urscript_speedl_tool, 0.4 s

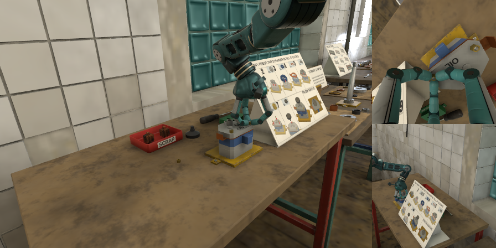R 178 258 667, 0 100 0, -86 0 50, 9, tips 0 -14 136, 11 6 136, -11 6 135. Base. Camera 346, -3 34 94, 100 8 0

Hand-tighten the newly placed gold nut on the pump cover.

speedl(in_tool([0.000, 0.002, 0.000, -0.02, 0.02, -2.03]), a=5)
rq_move(233)
set_thumb([0.000, -0.003, 0.000])
set_index([0.004, 0.005, -0.001])
set_middle([-0.003, 0.000, 0.000])
set_base([0.000, 0.000, 0.000])
